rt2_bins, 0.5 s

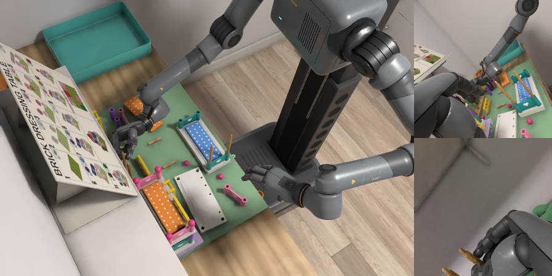R 708 -20 156, 46 89 0, 89 -46 0, 8, tips 16 33 124, 24 57 126, 6 58 125, -13 40 66. L 392 309 256, 14 -31 -94, -37 87 -34, 96, tips 17 13 122, 29 -106 123, 6 -107 125, -18 -107 121. Base. Camera 860 647 1415, -29 -41 -86, -87 49 6

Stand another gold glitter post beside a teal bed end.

0 128 128 128 128 128 128 255 129 136 125 128 124 127 128 125 127 128 128 126 128 128 128 128 128 128 0 128 128 128 128 128 128 128 128 128 128 128 128 128 128 128
